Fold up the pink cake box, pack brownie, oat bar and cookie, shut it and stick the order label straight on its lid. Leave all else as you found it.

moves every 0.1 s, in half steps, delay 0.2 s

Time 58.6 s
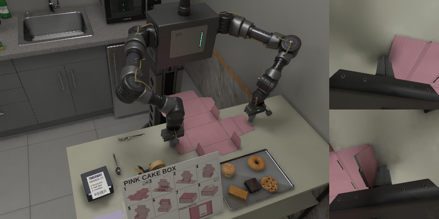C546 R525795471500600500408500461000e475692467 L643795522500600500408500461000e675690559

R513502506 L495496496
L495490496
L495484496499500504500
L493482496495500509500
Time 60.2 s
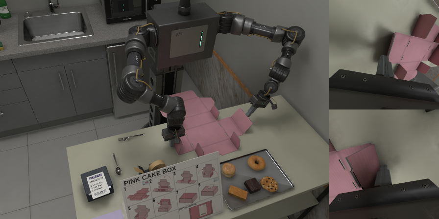C546 R526795472500600500408500461000e476692467 L629779516466593485415463464000e684687575

R500500500 L447502476515500465500
L448506480515500465500
L453512482515500465500
L457518483514500467500
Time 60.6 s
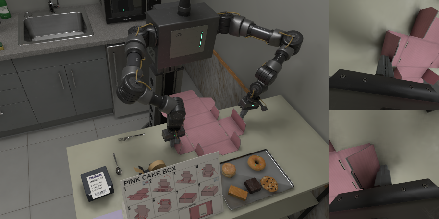C546 R526795472500600500408500461000e475692467 L621779512484598493410483461000e671683554

L465522485509500476500
L474520490e451504456
hold
L504504501
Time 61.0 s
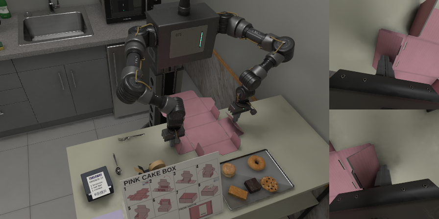C546 R526795472500600500408500461000e475692467 L614783509500600500408500461000e657683540

L535508515
L565520528
L569540529
L553556524
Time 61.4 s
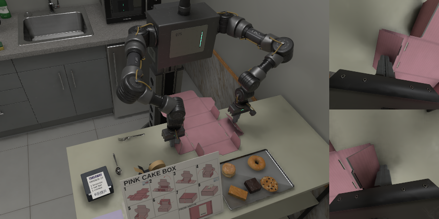C546 R526795472500600500408500461000e475692467 L621786512500600500408500460000e660684543

R500500500 L528554512
R494500498 L509540505
R496500499 L496520499
R504498501 L491508495
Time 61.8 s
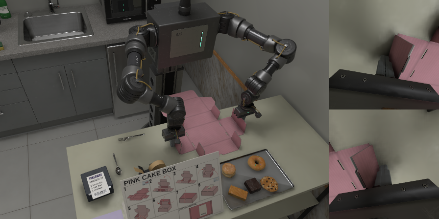C546 R526795472500600500408500461000e475692467 L626794514500600500408500460000e664690547

R511498505 L489502495
R513498506 L491500495
R508496502 L492494498
R508488502 L492488498
